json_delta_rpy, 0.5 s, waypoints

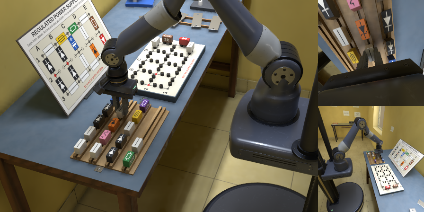R 537 128 29, 0 -1 -100, 100 -2 0, 19. Base. Camera 6 1090 909, 30 -72 -62, -94 -35 -4

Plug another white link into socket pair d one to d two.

{"arm": {"position": {"x": 0.9, "y": -37.1, "z": 72.2}, "rotation": {"roll": -0.1, "pitch": 0.0, "yaw": -7.9}, "grip": 0.09}}
